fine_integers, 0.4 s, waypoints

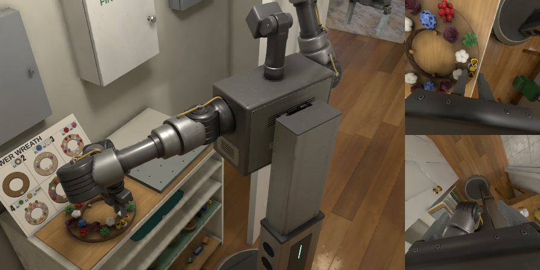R 29 -372 1486, 2 11 -99, -100 -7 -3, 110. L 240 513 938, 0 0 -100, -93 -37 0, 24. Base. Camera -736 764 2031, 67 -42 -62, -55 -83 -3
2915,-37240,148622,-22299,20805,905,11000,23961,51329,93831,-26007,17565,-20,2402,0,0,0

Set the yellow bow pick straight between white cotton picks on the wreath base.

2964,-37249,148612,-22297,20804,909,11000,23989,51406,94064,-26030,17571,54,2402,-7,2,2
